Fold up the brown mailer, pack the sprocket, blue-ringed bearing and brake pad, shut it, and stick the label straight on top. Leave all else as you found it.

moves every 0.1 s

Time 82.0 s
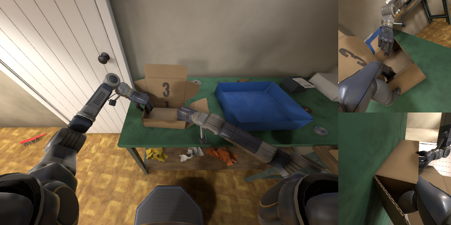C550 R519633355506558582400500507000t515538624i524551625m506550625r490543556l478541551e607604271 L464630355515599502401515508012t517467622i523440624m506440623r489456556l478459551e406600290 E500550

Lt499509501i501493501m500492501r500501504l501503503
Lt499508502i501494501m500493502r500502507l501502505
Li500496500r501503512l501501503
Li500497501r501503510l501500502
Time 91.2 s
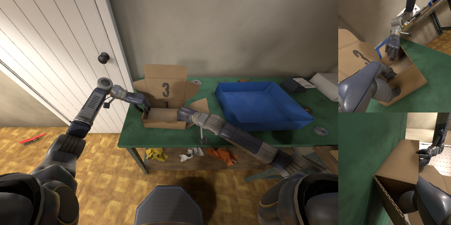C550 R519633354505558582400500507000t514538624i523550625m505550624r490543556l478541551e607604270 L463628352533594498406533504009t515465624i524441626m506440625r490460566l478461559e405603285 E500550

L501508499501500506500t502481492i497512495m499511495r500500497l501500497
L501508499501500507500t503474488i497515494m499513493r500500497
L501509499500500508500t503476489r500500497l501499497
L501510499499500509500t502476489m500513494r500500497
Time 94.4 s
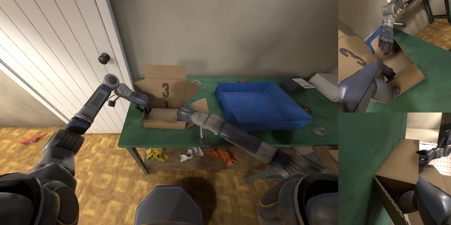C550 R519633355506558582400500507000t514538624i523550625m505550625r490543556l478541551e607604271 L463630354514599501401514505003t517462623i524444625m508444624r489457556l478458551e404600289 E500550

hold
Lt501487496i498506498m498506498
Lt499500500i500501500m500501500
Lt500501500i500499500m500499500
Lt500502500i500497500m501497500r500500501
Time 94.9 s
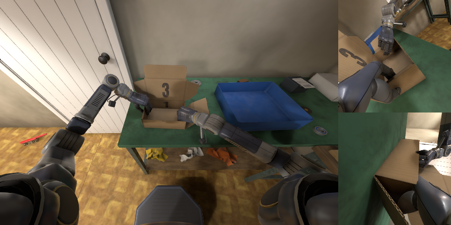C550 R519633355506558582400500507000t514538624i523550625m505550625r490543556l478541551e607604271 L464630354514599502401514505007t516466624i524443625m508443625r489457555l478458551e404600289 E500550

L498516499t500502499i500495500m501496500
Lt500507500i500491500m500491500r500502503l500500501
L498516499496499501500t499511500i500490500m499490500r500502507l501503503
Lt499508500m499492500l500501504
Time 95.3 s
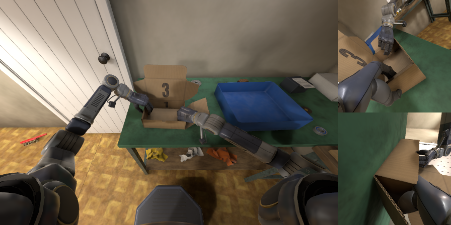C550 R519633355506558582400500507000t514538624i523550625m505550625r490543556l478541551e607604271 L464630354515599503401515505023t516472624i524434625m508435625r489458555l478459552e404600288 E500550

Lt499504501m499496501r501502513l501502506
Lr501501513
L499516499r500501511l501501504
L501514499r500500510
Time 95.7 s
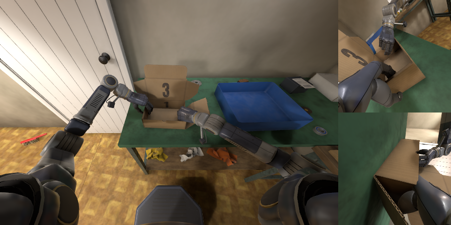C550 R520633355506557582400500507000t514538624i523550625m505550625r490543556l478541551e607604271 L463629354516599504401515504031t515477625i524431625m507430626r491461562l478461558e404601288 E500550

L502511500r500499511
L502508500
L502507499r499497510
L503508499r499496510
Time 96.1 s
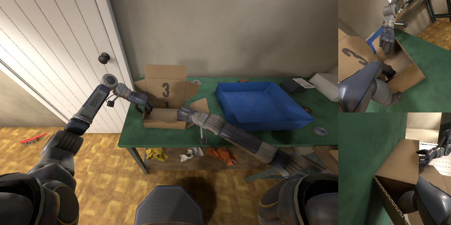C550 R519633355505558582400500507000t514538624i523550625m505550624r490543556l478541551e607604271 L463629353515599502401515504031t515477625i524431625m507430626r491462567l479461559e404600288 E500550

Rt501525489m499487491 Lr499496509
hold
Lr499497507
Rt500513495i499495498m499493496
Rt499500500i499500500m499500500 Lr499497506
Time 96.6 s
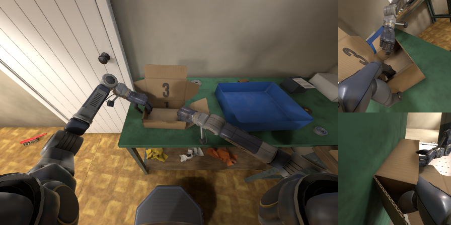C550 R520633355505557582400500507000t514537624i523550625m507550624r490543556l478541551e608604271 L463629353515599502401515503031t515477625i524431625m507430626r490461568l479461559e404600288 E500550

Rt500499500i500502500m499501500
Rt500498500i500503500m499503500 Lr500497505
Rt500497500i500504500m500504500 Lr500497505
Rt500493500i500510500m500510500r500499502l500499501 Lr500498504
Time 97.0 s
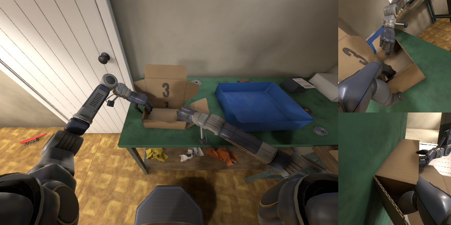C550 R520633355505557582400500507004t514534624i523553625m506553625r490543556l478541551e608604271 L463629353515599502401515503031t515477625i524431625m507430626r490460567l479461559e404600288 E500550

Rt500487500i500516501m500516501r500497503l501497503
Rt501491500r500498506l500498505
Ri501508500m500508500r500499504
Rm500503500l500500502 Lr499499504
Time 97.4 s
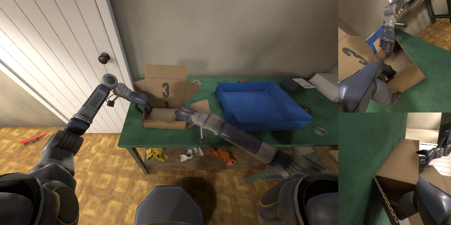C550 R520633355505557582400500507030t515524624i523569626m506569625r490540561l478539556e607604271 L463629353515599502401515503031t515477625i524431625m507430626r490460566l479461559e404600288 E500550

Rr500500502l501500502
hold
R502498502r500500502l501500502
R503490502501499500500r500500502l500500502
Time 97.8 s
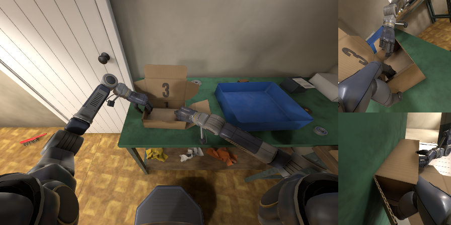C550 R520633355506557582400500507031t515523624i524570625m506570625r490540563l479539558e608604271 L463629353515599502401515504031t515477625i524431625m507430626r489460566l478461559e404600288 E500550

R504479501496498502500r500500502
R504468499488497505500r500500502 Lr501499505
R503465495481498507500
R502468492476499508500e507452517
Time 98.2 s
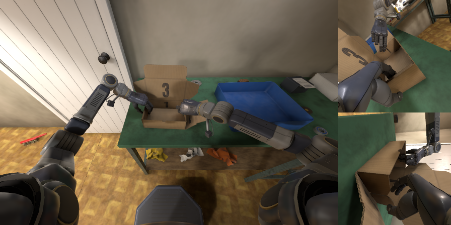C550 R521621354499570571400495504032t515523624i524570625m506570625r490540566l478539559e614583279 L463629353515599501401515504031t515477625i524431625m507430626r490460566l478461559e404600287 E500550

R501472490474500509500e501478509
R507473488473501510500
R517473488472502511500 Lr499500505
R532475490474505511500
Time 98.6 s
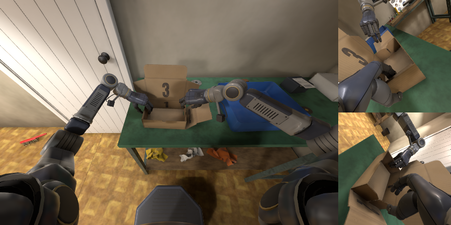C550 R524609348489592538402484510032t515523624i524570625m506570625r490540566l478539559e615576280 L463629353515599502401515504031t515477625i524431625m507430626r490460566l478461559e404600288 E500550

R545478491477507511500e511500480
R553485491482508512500e513506471
R556493491487509513500e512514465
R553507492494511516500e508530457
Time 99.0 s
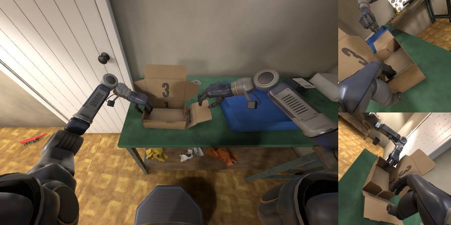C550 R545603343475596514408472527032t515523624i524570625m506570625r490540566l478539559e620579268 L463629353515599501401515504031t515477625i524431625m507430626r490460566l478461559e404600287 E500550

R546521494500512518500e500544454
R530532501503510515500e491546467 Lr500499504
R513536509504507511500e486538484
R502531512503504506500
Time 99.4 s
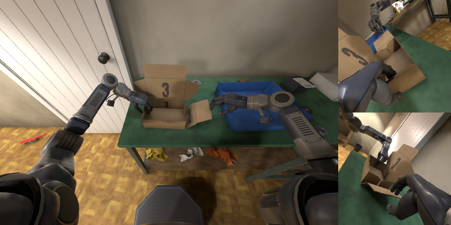C550 R558614344456587521422451538032t515523624i524570625m506570625r490540566l478539559e618597253 L463629353515599501401515504031t515477625i524431625m507430626r490460565l478461559e404600288 E500550

R497522510
R496511505500500500500
R497504501500500500500
Rm500503501 Lr500500505
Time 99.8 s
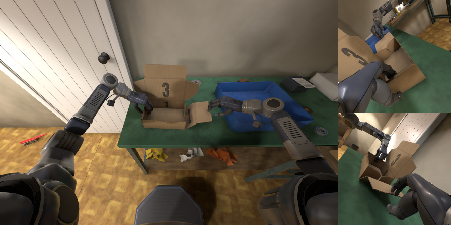C550 R557620347454586523423449538031t515523624i524570625m506569625r490540566l478539559e615601254 L463629353515599501401515504031t515477625i524431625m507430626r490460565l478461559e404600288 E500550

hold
hold
hold
R500499500 Lr500499505
R500499499
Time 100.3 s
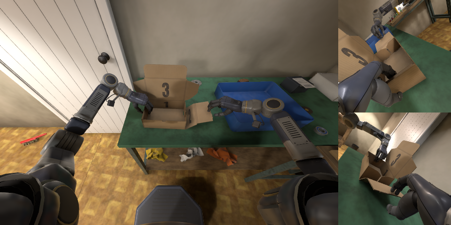C550 R558620347454586523423449539032t515523624i524570625m506570625r490540566l478539559e615601254 L463629353515599501401515504031t515477625i524431625m507430626r490460565l478461559e404600288 E500550

R500499499
hold
hold
R504499500
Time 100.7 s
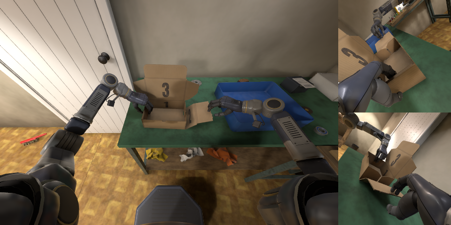C550 R558620347454586523423449539032t515523624i524570625m506570625r490540566l478539559e615601254 L463629353515599501401515504031t515477625i524431625m507430626r490460565l478461559e404600288 E500550

R509498499
R515499498 Lr499499505
R517501498500499500500
R511506499
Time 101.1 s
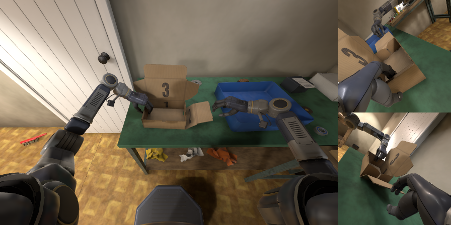C550 R564620346454586523423449538032t515523624i524570625m506570625r490540566l478539559e616601253 L463629353515599501401515504031t515477625i524431625m507430626r490461565l478461559e404600288 E500550

R502511500e499502500
R495511500
R493507500 Lr500498505
R495503500
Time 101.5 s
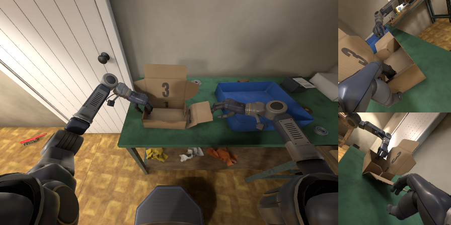C550 R563624346454586523423449538032t515523624i524570625m506570625r490540566l478539559e615602253 L463629353515599501401515504031t515477625i524431625m507430626r490460565l478461559e404600288 E500550

hold
hold
R497497500
R493494500500499501500 Lr500499506
R484489501501498501500
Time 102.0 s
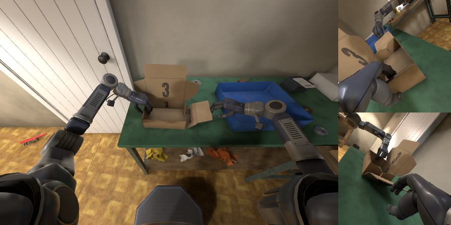C550 R561622346453586522423448537032t515523624i524570625m506570625r490540566l478539559e615602253 L463629353515599501401515504031t515477625i524431625m507430626r490460565l478461559e404600288 E500550

R476486502501497501500
R468485503501494501500e500493517
R462485504500491501500e499491524
R459487505500488501500i500501501e495492532
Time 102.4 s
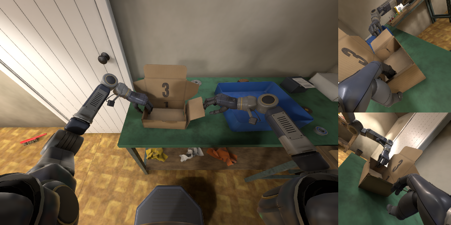C550 R548616348450584519421446530032t515523624i524570625m506570625r490540566l478539559e614600260 L463629353515599501401515504031t515477625i524431625m507430626r490460566l478461559e404600288 E500550

R458489505500486501500e491492537
R461492506500485501500e488492538
R463497506500485501500i500499499m500499500e484494537
R467505505501487501500e482499531
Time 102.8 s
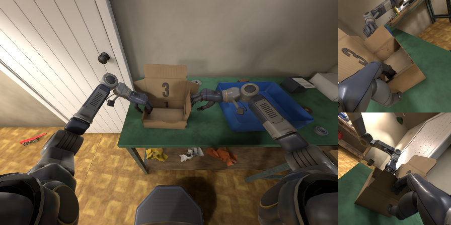C550 R531612349446584507417445512032t515523624i524570626m506570625r490540566l478539559e609596276 L463629353515599502401515504031t515477625i524431625m507430626r490460566l478461559e404600288 E500550

R472511504501490502500e483503522
R479517502500494500500m500501500
R484519501500497496500
R488518501499499489500i500501501
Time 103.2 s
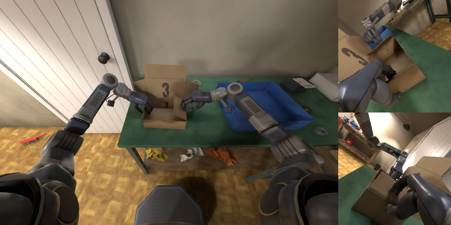C550 R521618350446584502416446503031t515523624i524569625m506569625r490540566l478539559e603597283 L463629353515599502401515504031t515477625i524431625m507430626r490460566l478461559e404600288 E500550

R491515500499500482500i500501501
R493512500499501478500e502469518
R494510500499501476500
R496510500499501476500m500500501
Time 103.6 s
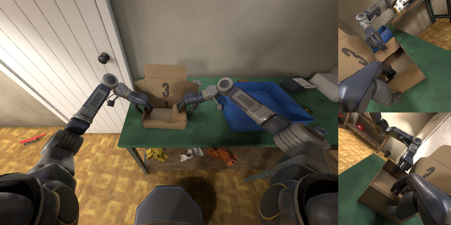C550 R519624350473596501404473504032t515523624i524570626m506570625r490540566l478539559e603586291 L463629353515599502401515504031t515477625i524431625m507430626r490460566l478461559e404600288 E500550

R496511500499500478500 Lr499499505
R497509500499500483500i500499499
R498507500499500489500
R500504500500500495500 Lr500499505
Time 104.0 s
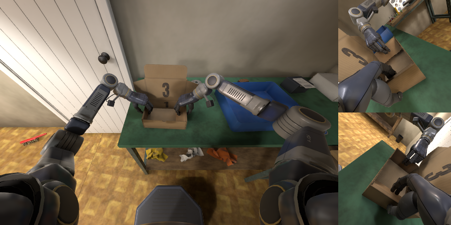C550 R518627350499600500400499504032t515523624i524570625m506571626r490540566l478539559e599576298 L463629353515599502401515504031t515477625i524431625m507430626r489460566l478461559e404600288 E500550

hold
Rt500501500
Rm500499500
Rt500504500i500501501
R503500500500500504500t500505500e504503496
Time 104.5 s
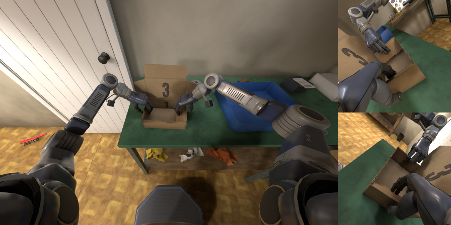C550 R518628350500600500400500504032t515524624i524570625m506571626r490540566l478539559e599576298 L463629353515599502401515504031t515477625i524431625m507430626r490460566l478461559e404600288 E500550

R505500500500500510500t500504499i499499500m500496499 Lr500500504
R508501500501500517500t500506499i499495499m500494498r500500499l501500499
R511501499501500521500t500506499i499493499m500492498r500500498
R511501499501500518500i500494499l500501498
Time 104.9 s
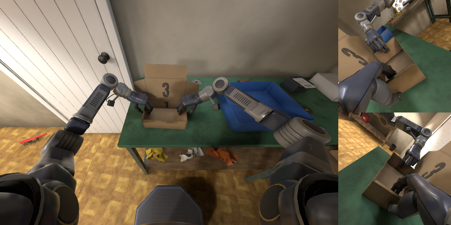C550 R520627350477597501403477504025t515530624i523569625m506569625r490540565l479539558e603586291 L463629353515599501401515504031t515477625i524431625m507430626r490460566l478461559e404600288 E500550

R508500500501500513500t500504499i500497499m500495499r500500498 Lr501499505
R504500500t500503499i500497499l500501498
Rt501505499i500495499m500494498r500501498
Rt501506499m499493498
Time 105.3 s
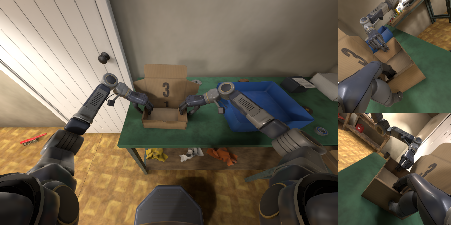C550 R521627350466594502406466503020t515533623i524568625m507568626r490541563l479540556e603592287 L463629353515599501401515504031t515477625i524431625m507430626r491460566l479461559e404600288 E500550

Ri499494499m499492498r500501498l500500499
R501502500t500508498i499493499m499492498e501496501 Lr499500504
R501505500500500498500t501509497m500492497l500500499
R500507500500500495500t501510497i499493499m500492498r500500499
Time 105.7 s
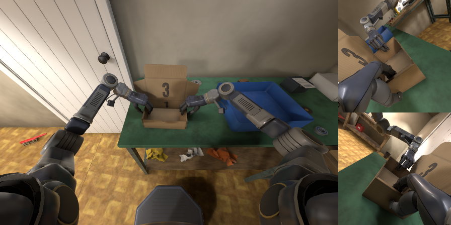C550 R521628350467594502406467503014t515536623i524565625m506565625r490542561l478540555e604591287 L463629353515599501401515504031t515477625i524431625m507430626r490460566l479461559e404600288 E500550

R499510500499500493500t501510497i499492498m500491497l500500499
R499511500499500491500t501510497r500500498
R499512499499500490500t501511496i499491497m499490496l500501499
R499512499499500490500t501513495m499489496
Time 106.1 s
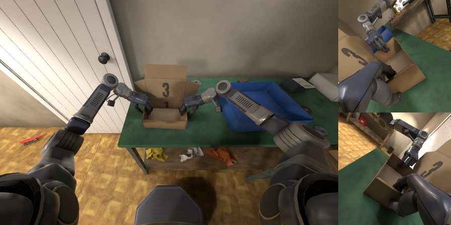C550 R521629351477597501403477504014t515536622i523565625m506565625r490541559l478540554e603587291 L463629353515599501401515504031t515477625i524431625m507430626r490460566l479461559e404600288 E500550

R499512500499500489500
R500512500499500489500t502515495i499490498m500489497r499501499l501500499
R500512500499500490500t502517494i499489497m500488496
R501512500499500492500 Lr499500504
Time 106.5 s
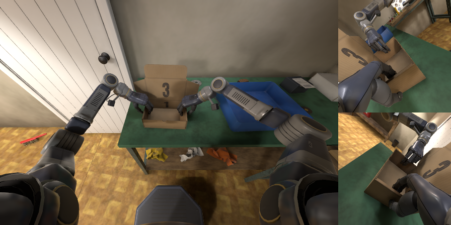C550 R521629351490599501401489504014t516536622i524565625m506565624r490542558l479541553e602581294 L463629354515599501401515504031t515477625i524431625m507430626r490460566l479461559e404600289 E500550

R501513499499500494500t502519493i498488497m499488496r500500499l500500499
R502513499t502521492i498488497m499487496
hold
Rt502522491i498488496r500501499l500501499
hold
R503510499499499499500 Lr500500504
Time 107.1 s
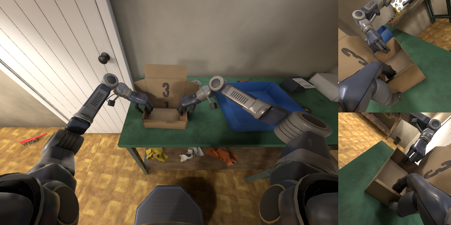C550 R521629351493600501400493504014t515535623i523564625m506564624r490543557l478542552e601580295 L463629354515599501401515504031t515477625i524431625m507430626r489460566l478461559e404600289 E500550

R503507499499499500500e501500499
R503504500499500501500 Lr501500504
R503502499500500502500
R502502499
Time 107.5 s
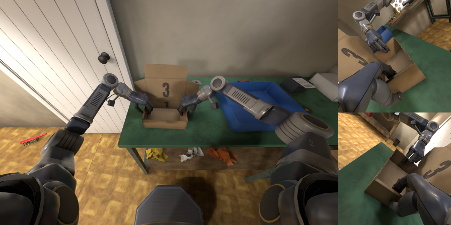C550 R521629350490599501401490504014t515536623i523564625m506564624r490543557l478542551e602580294 L463629353515599501401515504031t515477625i524431625m507430626r490460566l478461559e404600288 E500550

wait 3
Lr500500503
hold
R502504500 Lr499500503
R502507500499500500500
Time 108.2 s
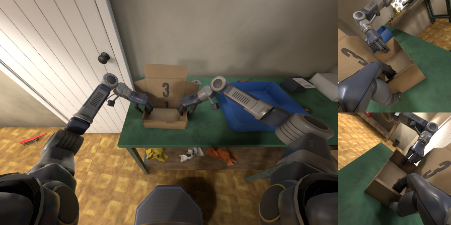C550 R521629350489599501401489504014t515536623i523564625m506564625r490543557l478542551e602581294 L463629353515599501401515504031t515477625i524431625m507430626r490460566l478461559e404600288 E500550

R502511499499500501500
R502515499500500501500
R502518499500500501500
R502519500
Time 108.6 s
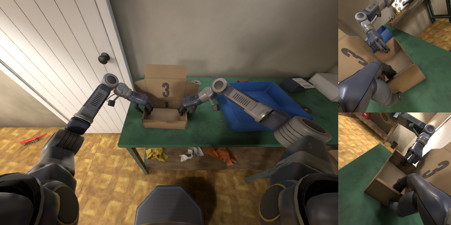C550 R521630351485599502401485504014t515536622i523565625m506565624r490543557l478542551e602583293 L463629354514599501401514504031t515477625i524431625m507430626r490460566l478461559e404600289 E500550

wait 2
Rt502516494i499490498m499490497r500500499 Lr500499504
Rt501506498i500497499m500496499r500500499
Rt500499500i500501500m500501500r500500501
Rt500499500i500502500m500502500r500500501
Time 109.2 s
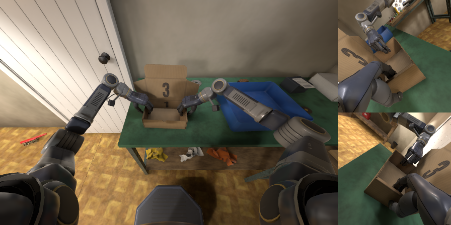C550 R521630351485599502401485503017t515534623i523565625m506565624r490543555l478542551e602584293 L463629354515599501401515504031t515477625i524431625m507430626r490460566l478461559e405600289 E500550

R503516499t500498500i500503500m500503500
Ri500503500m500503500 Lr500500503
Rt500499500
Rr500499502
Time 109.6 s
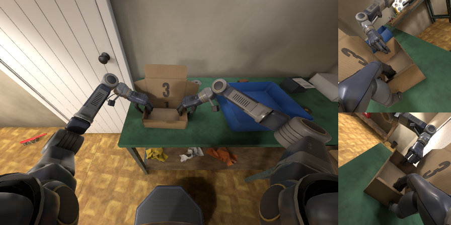C550 R521630351485599504401485503023t515531623i523570625m506570624r490543555l478542551e603584293 L463629354515599501401515504031t515477625i524431625m507430626r490460566l478461559e405600289 E500550

Rr500499503
R503513499
R503510499i499499500
R503507499m500499500r500499503
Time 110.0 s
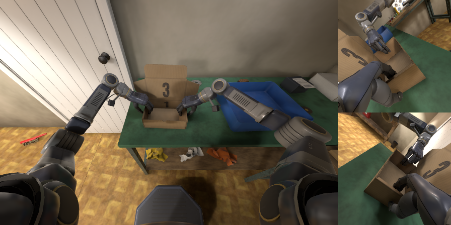C550 R521630351486599503401486503024t515531623i523571625m506570624r490543555l478542551e603584293 L463629353515599501401515504031t515477625i524431625m507430626r490460566l478461559e405600289 E500550

R503505499r500499503
R502505499m500498500
hold
Ri500497499m500497499
hold
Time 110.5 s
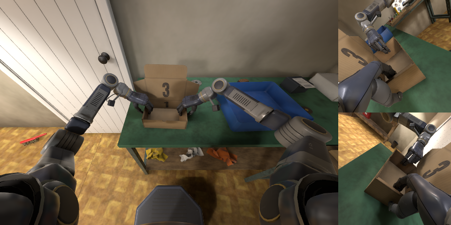C550 R521630351486599502401486503024t515531623i523571625m506571625r490542557l478542551e603583293 L463629353515599501401514504031t515477625i524431625m507430626r490460566l478461559e404600288 E500550

R502505499498500500500t500498501i501501500m500500501r500498511l501497508
R502504499498500502500t500499502m500501501r500498510
R502503499499500505500i501502500
R502501499499500509500t500503500i500501500e502513492
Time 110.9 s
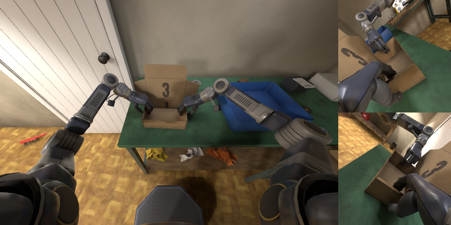C550 R522629351482598502402482504028t515530625i524573625m506573626r490540563l479539559e603585291 L463629353515599501401514504031t515477625i524431625m507430626r490460565l478461559e404600288 E500550

R502498499499499512500t500505500
R502497500499499511500i500501500
R502497500500500508500t500503500
R502498499500500504500t500504500
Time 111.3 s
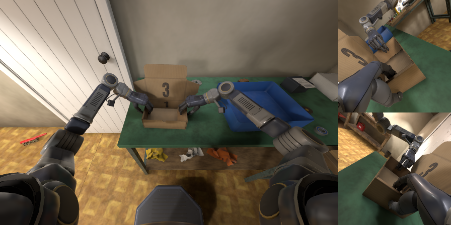C550 R522628350467594502406467503025t515534624i524574625m506574626r490540566l479539559e604591287 L463629353515599501401514504031t515477625i524431625m507430626r490460565l478461559e404600288 E500550

R500499499 Lr500500504
Rt500504500
Rt501508497i500496500m500493498r500500499
R499503499500500499500t502519492i499491499m500488496r500500497l500500498
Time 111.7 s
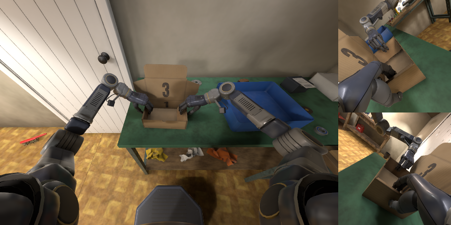C550 R522627350466594501406466503022t515536625i524574625m506574626r490540566l479539559e604592287 L463629353515599501401514504031t515477625i524431625m507430626r490460565l478461559e404600288 E500550

R499506499500500498500t503526487i499486497m499484494l501500497 Lr500500505
R498507500500500496500t503523489i499489497r500500497
R497509500499500493500t503522490i499490497m499487495r500500497l501501497
R497510500499500491500m500487496r500500497e498488509
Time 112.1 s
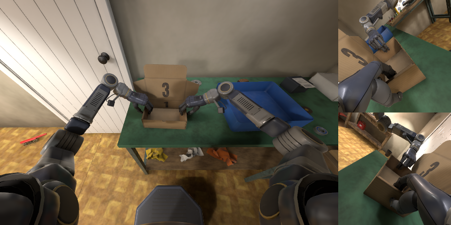C550 R522629350471596501404471503013t515541622i523569624m506569624r490540562l479539556e603590288 L463629353514599501401514504031t515477625i524431625m507430626r490461566l478461559e404600288 E500550

R497511500499500490500i499490498r500500497l500500498e498486509 Lr500499504
R497512500499500490500r500500497l500500498
R497513499499500490500
R498513499499500489500r500501497l500501498
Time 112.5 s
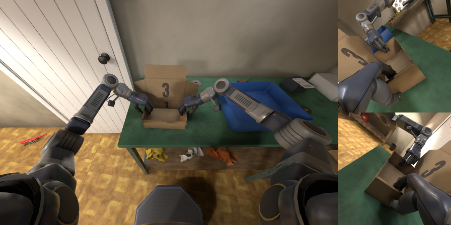C550 R522629351483599501402483504013t516541623i524569624m507569624r490540559l479540553e603584292 L463629353514599501401514504031t515477625i524431625m507430626r490460566l478461559e404600288 E500550

R498513500499500490500
R498514500499500492500
R499514499499500494500m499488497r499501499l500501499
hold
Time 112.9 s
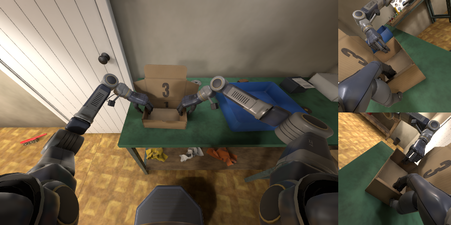C550 R522629351492600501400492504014t516540623i524569624m507569624r490541557l479541552e601580295 L463629354515599501401514504031t515477625i524431625m507430626r490460566l478461559e404600289 E500550

R500514499499499497500
Rr500502499
Lr499499504
R500511499499500499500
